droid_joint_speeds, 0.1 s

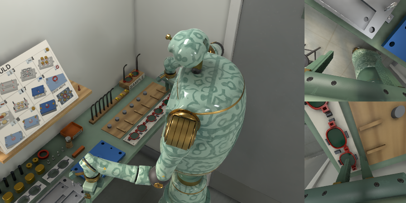R joints -25 63 -2 87 79 -70 -44, 235 -575 877, 0 -8 -100, 90 -44 4, 24. L joints 10 -5 9 97 41 -132 38, 387 263 910, 0 0 -100, 0 -100 0, 110. Torso joints 498. Base. Camera -93 1138 2321, 18 -73 -66, -97 -26 1

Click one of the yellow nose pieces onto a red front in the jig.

[0.47, -0.14, -0.13, -0.16, 0.03, -0.13, 0.57, 0.78, 0.00, 0.00, 0.00, 0.00, -0.01, 0.00, 0.00, 0.00, 0.000, 0.000, 0.000, 0.00]
